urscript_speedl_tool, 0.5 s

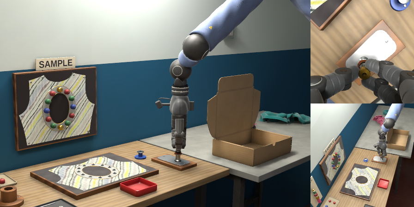R 92 444 1549, 0 100 0, 4 0 100, 5, tips 0 -15 177, 15 14 178, -15 10 177. Camera 526, 0 19 98, 100 -2 0

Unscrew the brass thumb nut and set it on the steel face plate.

speedl(in_tool([-0.003, 0.000, -0.003, -0.01, 0.00, -1.48]), a=5)
rq_move(255)
set_thumb([0.000, 0.000, 0.000])
set_index([0.000, 0.000, 0.000])
set_middle([0.000, 0.000, 0.000])
